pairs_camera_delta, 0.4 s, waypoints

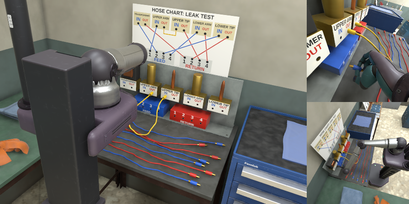R -128 28 1536, 13 64 76, 90 24 -36, 3, tips 18 34 106, 18 58 107, 7 45 63, -10 43 56, -22 42 50. Base. Camera 802, 5 -88 -47

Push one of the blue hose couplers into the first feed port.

position x=+6 y=+16 z=+19 rotation rx=-0.1 ry=+1.1 rz=+0.5 grip=-3 thumb thumb_x=+2 thumb_y=+17 thumb_z=-10 index index_x=+4 index_y=-17 index_z=-10 middle middle_x=+0 middle_y=-1 middle_z=+0 ring ring_x=+0 ring_y=+0 ring_z=+0 little little_x=+1 little_y=-1 little_z=+1 | base forward=+0 left=+0 turn_left=+0.0
